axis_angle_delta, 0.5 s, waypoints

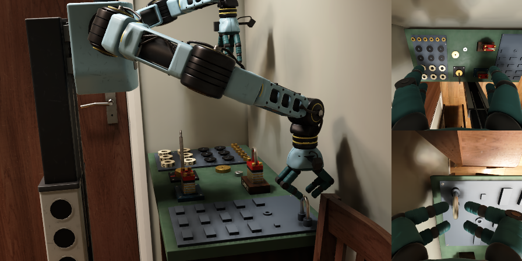R 508 -295 872, -2 0 -100, -100 -1 2, 22, tips 19 -19 109, 19 19 110, -19 19 109, -19 -19 109. L 441 215 1193, 0 0 -100, 0 -100 0, 112, tips 19 66 131, 19 -66 131, -19 -66 131, -19 66 131. Base. Camera 99 -1387 1305, 13 97 -21, 99 -14 -5

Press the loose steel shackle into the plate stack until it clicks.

right position: 0.2 0.3 -3.3; rotation: 0.53 -0.85 -0.03 0.6; gripper: 2.2; thumb: 0.0 0.0 0.0; index: 0.0 0.1 0.0; middle: 0.0 0.0 0.0; ring: 0.0 0.0 0.0
left position: 0.0 0.0 0.0; rotation: -0.05 -1.00 -0.01 0.1
